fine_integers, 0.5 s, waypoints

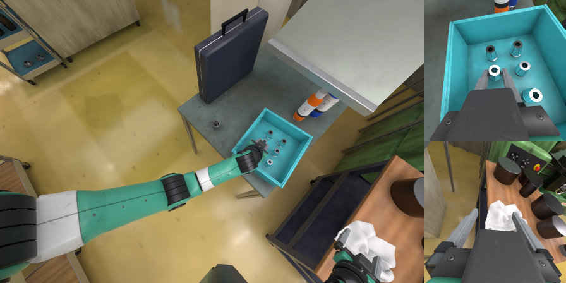R 502 -383 102, 79 -29 -54, -15 -95 29, 80. L 571 66 40, 72 3 -70, 5 -100 0, 31. Base. Camera 238 41 695, 25 27 -93, 73 -68 0
50209,-38300,10187,25007,3,12838,8000,57132,6553,3993,-28769,-714,-12128,3065,0,0,0

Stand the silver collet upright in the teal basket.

50199,-38299,10217,25011,4,12836,8000,57080,6547,2816,-28948,-733,-11709,2086,3,0,0
